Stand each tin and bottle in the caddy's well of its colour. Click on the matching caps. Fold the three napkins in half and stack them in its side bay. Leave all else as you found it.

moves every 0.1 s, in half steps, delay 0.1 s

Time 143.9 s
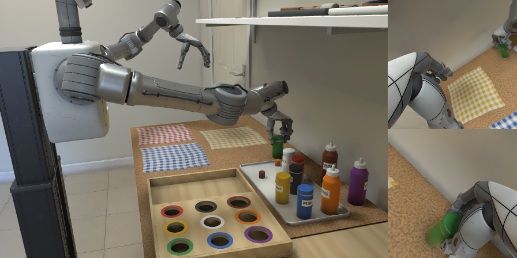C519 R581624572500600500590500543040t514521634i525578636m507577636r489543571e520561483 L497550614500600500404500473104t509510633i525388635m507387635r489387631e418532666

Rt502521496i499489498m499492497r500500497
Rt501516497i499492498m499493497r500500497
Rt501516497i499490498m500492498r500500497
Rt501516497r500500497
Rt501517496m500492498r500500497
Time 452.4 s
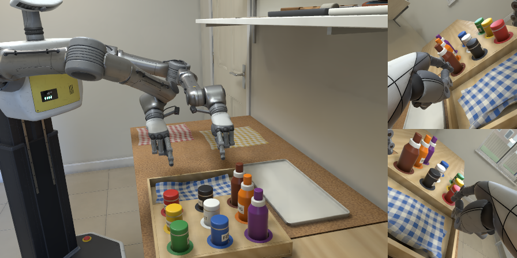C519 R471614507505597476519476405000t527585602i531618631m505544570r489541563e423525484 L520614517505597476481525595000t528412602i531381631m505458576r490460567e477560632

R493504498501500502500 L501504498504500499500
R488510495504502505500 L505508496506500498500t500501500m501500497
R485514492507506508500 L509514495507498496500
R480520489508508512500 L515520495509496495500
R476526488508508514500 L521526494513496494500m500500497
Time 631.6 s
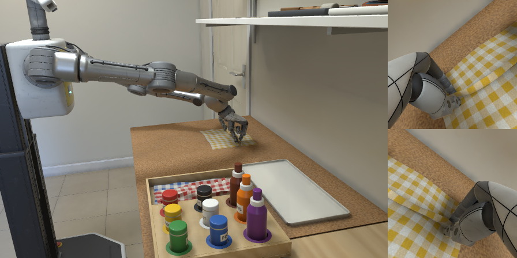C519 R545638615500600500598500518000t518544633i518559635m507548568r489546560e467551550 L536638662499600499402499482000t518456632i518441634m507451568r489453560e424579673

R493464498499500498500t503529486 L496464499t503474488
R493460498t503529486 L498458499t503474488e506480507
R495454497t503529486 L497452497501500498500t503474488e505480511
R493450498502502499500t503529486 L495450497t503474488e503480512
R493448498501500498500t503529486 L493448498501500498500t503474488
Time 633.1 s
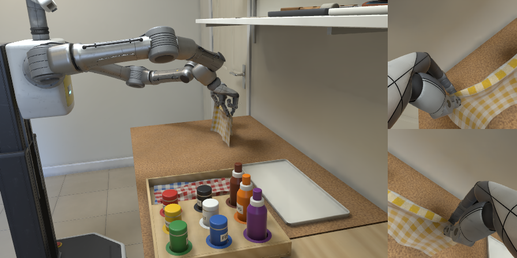C519 R534605613505600501599495516000t518544633i518559635m507548568r489546560e471522536 L526605659506600501402506483000t518456633i518441634m507451568r489453560e418572689

R457468490t503529486 L462468490500502500500t503473487
R457468490500502500500t503529486 L462468490500504500500t503473487
R457468490500504500500t503529486 L461470489499502498500t503473487
R457470490t503529486 L461470489499502498500t503473487
R459472489499502498500t503529486 L462472490t503473487
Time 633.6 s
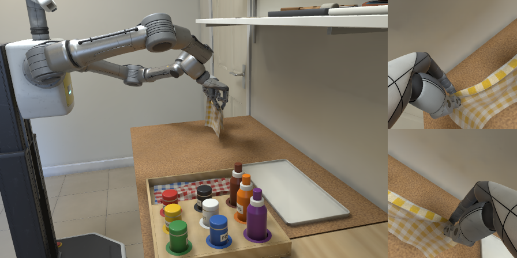C519 R524597610507600502599493514000t518544633i518559635m507548568r489546560e470512530 L517597657508600501401508485000t518456633i518441634m507451568r489453560e414572696

R464474492t503529486 L466474491500502500500t503473487
R469476493t503529486 L471476492502502499500t503473487
R473480493498502501500t503529486 L477480492t503473487
R477484494t503529486 L481484493500502500500t503473487
R484488494t503529486 L486488496t503473487
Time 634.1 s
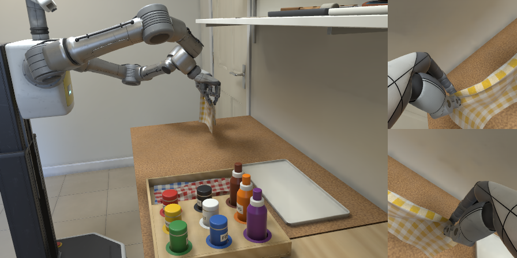C519 R516591608509600501599491513000t518544633i518559635m507548568r489546560e468505527 L509591655509600502401509487000t518456633i518441634m507451568r489453560e411571699

R489492497500500500500t503529486 L489492497t503473487
R493494498t503529486 Lt503473487
Rt503529486 Lt503473487
Rt503529486 Lt503473487
Rt503529486 Lt503473487
Rt503529486 Lt503473487
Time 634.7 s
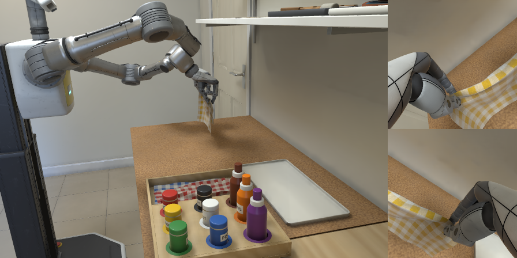C519 R514590608508600501599492513000t518544633i518559635m507548568r489546560e467503527 L508590654509600502401509487000t518456633i518441634m507451568r489453560e410571700

Rt503529486 Lt503473487
R499500498t503529486 Lt503473487
Rt503529486 Lt503473487
Rt503529486 Lt503473487
Rt503529486 Lt503473487
Rt503529486 Lt503473487
Rt503529486 Lt503473487
Rt503529486 Lt503473487
Rt503529486 Lt503473487
Rt503529486 Lt503473487
Rt503529486 Lt503473487
Rt503529486 Lt503473487
Rt503529486 Lt503473487
Rt503529486 Lt503473487
Rt503529486 Lt503473487
Rt503529486 Lt503473487
Rt503529486 Lt503473487
Rt503529486 Lt503473487
Rt503529486 Lt503473487 B500500499
Rt503529486 Lt503473487 B500500493
Rt503529486 Lt503473487 B500500481
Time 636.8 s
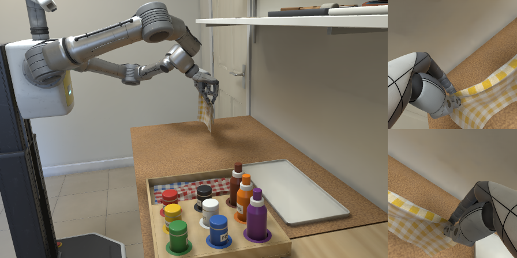C519 R514590608508600501599492513000t518544633i518559635m507548568r489546560e467504527 L508590654509600502401509487000t518456633i518441634m507451568r489453560e410571700

R499498496t503529486 Lt503473487 B500500468
Rt503529486 Lt503473487 B500500457
Rt503529486 Lt503473487 B500500447
Rt503529486 Lt503473487 B499499438
Rt503529486 Lt503473487 B499499430
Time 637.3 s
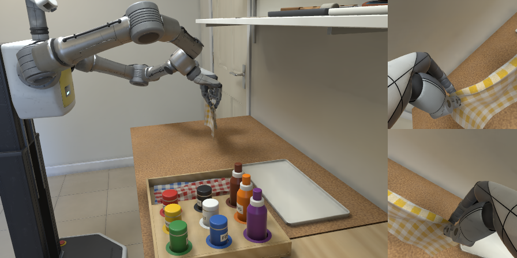C519 R517590586508600499600492500000t518544633i518559635m507548568r489546560e460504511 L517590632509600500400509500000t518456633i518441634m507451568r489453560e425571690

Rt503529486 Lt503473487 B500500425
Rt503529486 Lt503473487 B500500422
Rt503529486 Lt503473487 B499499421
Rt503529486 Lt503473487 B499499421
Rt503529486 Lt503473487 B500500424
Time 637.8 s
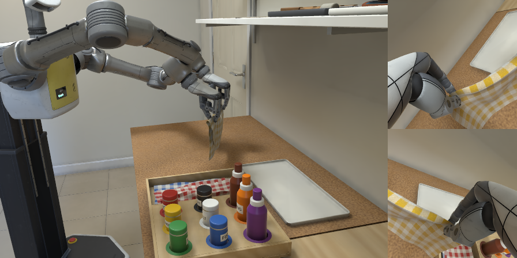C519 R512590537508600497596492473000t518544633i518559634m507548568r489546560e438504480 L525591582508600498404509527000t518456633i518441634m507451568r489453560e452571662

Rt503529486 Lt503473487 B500500429
Rt503529486 Lt503473487 B500500435
Rt503529486 Lt503473487 B500500444
Rt503529486 Lt503473487 B500500454
Rt503529486 Lt503473487 B499499466
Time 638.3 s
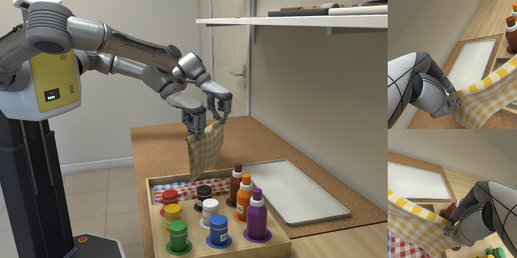C519 R497590494507600496586492450000t518544633i518559635m507548568r489546560e410504458 L520590535508600496414509550000t518456633i518441634m507451568r489453560e470571631

Rt503529486 Lt503473487 B500499477
Rt503529486 Lt503473487 B500500490
Rt503529486 Lt503473487
Rt503529486 Lt503473487
Rt503529486 Lt503473487
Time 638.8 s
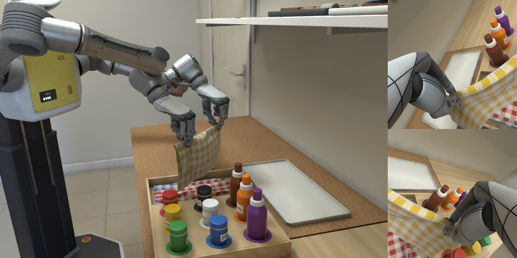C519 R490590483507600495582492444000t518544633i518559635m507548568r489546560e402504453 L516590522508600496418509556000t518456633i518441634m507451568r489453560e474571621

Rt503529486 Lt503473487
Rt503529486 Lt503473487
Rt503529486 Lt503473487
Rt503529486 Lt503473487
Rt503529486 Lt503473487
Rt503529486 Lt503473487
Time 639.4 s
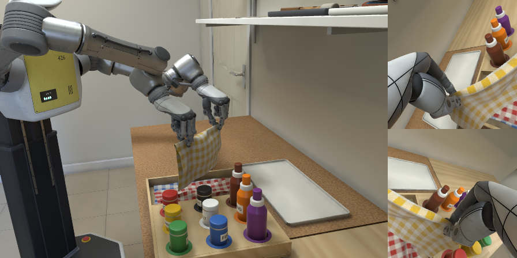C519 R491590484507600495582492444000t518544633i518559635m507548568r489546560e402504453 L517590522507600495418509556000t518456633i518441634m507451568r489453560e474571622

Rt503529486 Lt503473487
Rt503529486 L498498499t503473487
R496498499500502500500t503529486 L499498496500502500500t503473487
R493500498500504500500t503529486 L500498494500504500500t503473487
R491500497500506500500t503529486 L502498491500506500500t503473487
R490500495499508498500t503529486 L502498487499508498500t503473487
R490498495499510498500t503529486 L502498485499510498500t503473487
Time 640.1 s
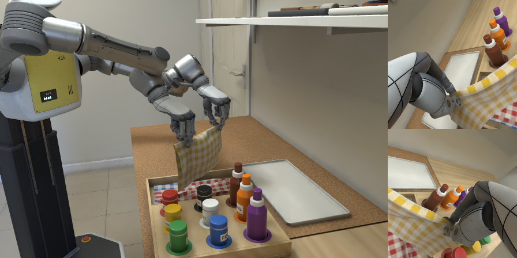C519 R490590483507600495581492442000t518544633i518559635m507548568r489546560e402504453 L517591521507600495419508558000t518456633i518441634m507451568r489453560e474571621

R488500493500512500500t503529486 L503498480498512501500t503473487
R486500494498514501500t503529486 L504498478498514501500t503473487
R486502494498516501500t503529486 L505498476499516498500t503473487
R486502494500516500500t503529486 L505500476499516498500t503473487
R486502494500516500500t503529486 L505500476498514499500t503473487
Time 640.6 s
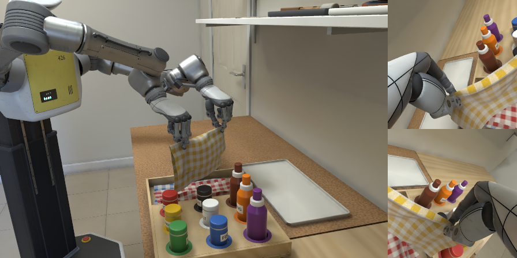C519 R487591481507600493574491433000t518544633i518559635m507548568r489546560e402503454 L519591516507600494426509567000t518456633i518441634m507451568r489453560e474569618

R488500493498514501500t503529486 L505498474498514501500t503473487
R488500493498514501500t503529486 L505498474498516499500t503473487
R488502493499516498500t503529486 L505498474498516499500t503473487
R486502494499516498500t503529486 L505500474499516498500t503473487
R488502493498516501500t503529486 L502498472500516500500t503473487
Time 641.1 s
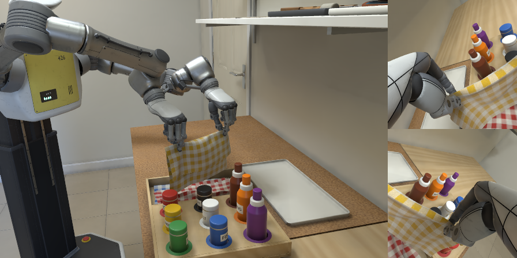C519 R484591479506600492564490424000t518544633i518559635m507548568r489546560e403503455 L521591509507599492436510576000t518455633i518441634m507451568r489453560e475567613

R488502495498516501500t503529486 L502498472498514501500t503473487
R488502495500516500500t503529486 L503500474498514499500t503473487
R488500495500514500500t503529486 L502500472499516498500t503473487
R488500495498514501500t503529486 L502498472499516498500t503473487
R488502495498516501500t503529486 L502498472498516501500t503473487
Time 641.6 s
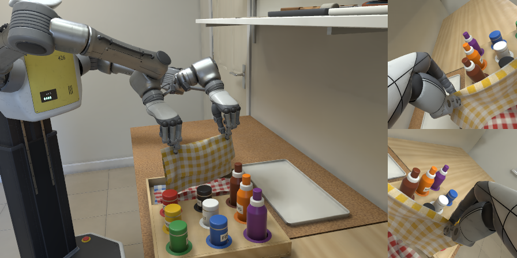C519 R482592477505599491552490415000t518544633i518559635m507548568r489546560e404504456 L522592501506599491448510585000t518455633i518441634m507451568r489453560e475565607

R491502497499516498500t503529486 L502498472498514501500t503473487
R491502497499516498500t503529486 L502498472499514498500t503473487
R491500497498516501500t503529486 L500500471499516498500t503473487
R490500495498516501500t503529486 L500498471498516499500t503473487
R493500496500514500500t503529486 L500498473498516499500t503473487
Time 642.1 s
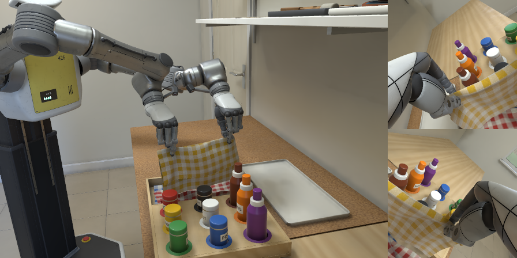C519 R479593476504599489539489409000t518544633i518559635m507548568r489546560e406505458 L523592493504599490460511591000t518455633i518441634m507451568r489453560e475562600

R493502496500514500500t503529486 L498498471500514500500t503473487
R493502498500514500500t503529486 L498498471500514500500t503473487
R493500498498514499500t503529486 L498498473500514500500t503473487
R493500498498512499500t503529486 L498498478498512499500t503473487
R493500498500512500500t503529486 L497498482498510499500t503473487
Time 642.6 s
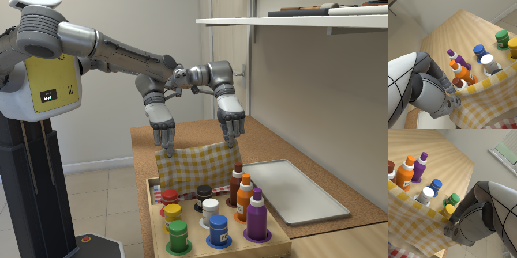C519 R478594475503599488526488404000t518544633i518559635m507548568r489546560e408506460 L524592484503599489474511596000t518455633i518441634m507451568r489453560e473557590

R496500499500510500500t503529486 L498498486499508498500t503473487
R498500499500506500500t503529486 L497498488500506500500t503473487
R496500499500504500500t503529486 L498498492500504500500t503473487
Rt503529486 L497498497500504500500t503473487
R497498503500502500500t503529486 Lt503473487
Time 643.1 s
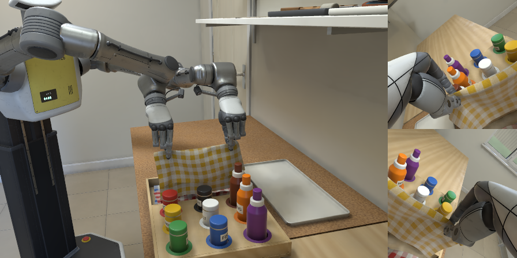C519 R477594474502599488520488403000t518544633i518559635m507548568r489546560e408507460 L524593481502599488480512597000t518455633i518441634m507451568r489453560e472556586

Rt503529486 Lt503473487
Rt503529486 Lt503473487
R498498501t503529486 L498498501t503473487
Rt503529486 Lt503473487
Rt503529486 Lt503473487
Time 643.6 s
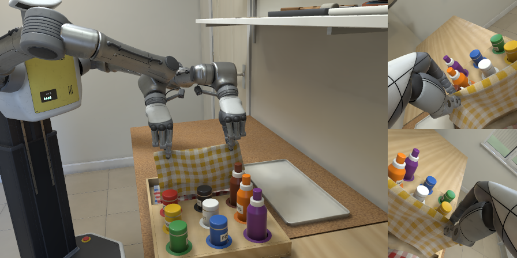C519 R477594474502599488519488403000t518544633i518559635m507548568r489546560e409507461 L524592481502599488481512597000t518455633i518441634m507451568r489453560e472555585

Rt503529486 Lt503473487
Rt503529486 Lt503473487
Rt503529486 Lt503473487
Rt503529486 Lt503473487
Rt503529486 Lt503473487
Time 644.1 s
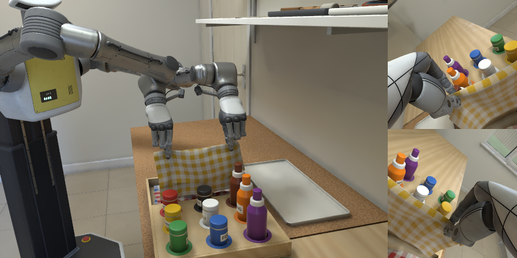C519 R477594474502599488519488403000t518544633i518559635m507548568r489546560e409507461 L524592481502599488481512597000t518455633i518441634m507451568r489453560e472555585

Rt503529486 Lt503473487
Rt503529486 Lt503473487
Rt503529486 Lt503473487
Rt503529486 Lt503473487
Rt503529486 Lt503473487
Rt503529486 Lt503473487
Rt503529486 Lt503473487
Rt503529486 Lt503473487
R497500503t503529486 L495500506t503473487
R497506505t503529486 L496502507t503473487
R496510507498500499500t503529486 L495508510t503473487
R496514507t503529486 L493510512498500499500t503473487
R495518510t503529486 L492512515t503473487
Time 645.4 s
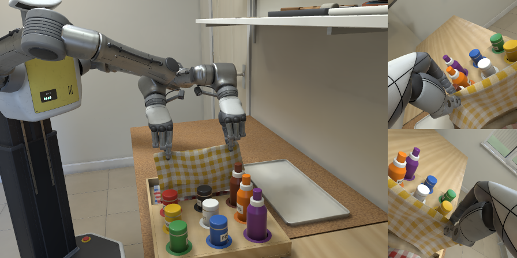C519 R477596475503599488519487403000t518544633i518559635m507548568r489546560e409508461 L524593482502599488481512597000t518455633i518441634m507451568r489453560e472556586

R495520510t503529486 L492512515t503473487
R493518512498500501500t503529486 L492516515498500501500t503473487
R493516512498500499500t503529486 L494516516t503473487
R494516516498500499500t503529486 L495514518t503473487
R494514516t503529486 L493512519498500501500t503473487
